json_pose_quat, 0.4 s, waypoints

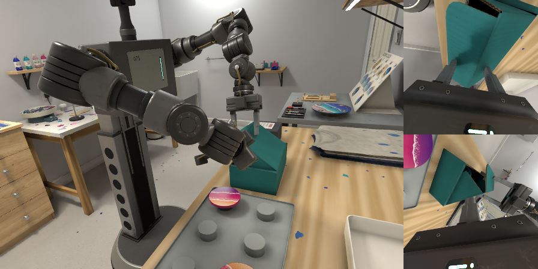R 612 -198 157, -8 86 -50, -72 30 62, 0. L 567 -63 155, 15 -33 -93, 99 6 14, 64. Base. Camera 816 -762 449, -48 80 -37, 87 49 -8
{"right": {"position": [0.612, -0.198, 0.157], "rotation": [0.166, -0.359, 0.788, 0.472], "gripper": 0.000}, "left": {"position": [0.567, -0.063, 0.155], "rotation": [0.174, 0.681, 0.707, -0.068], "gripper": 0.064}, "base": [0.000, 0.000, 0.000]}

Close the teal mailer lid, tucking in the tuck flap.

{"right": {"position": [0.675, -0.138, 0.145], "rotation": [0.095, -0.322, 0.882, 0.332], "gripper": 0.004}, "left": {"position": [0.568, -0.063, 0.154], "rotation": [0.175, 0.682, 0.707, -0.067], "gripper": 0.063}}
